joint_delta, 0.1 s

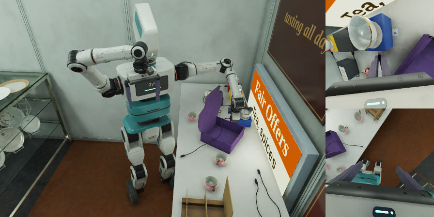R joints 151 27 -111 93 -37 99 -120, 353 -119 439, 0 0 -100, 0 -100 0, 128. L joints 105 84 -130 104 -102 97 -99, 248 548 46, -44 29 -85, 74 -42 -52, 10. Torso joints 398. Base. Camera 1231 -381 1030, -76 31 -57, 39 92 -3

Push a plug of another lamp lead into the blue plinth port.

L497494501485500495491490 B500500500
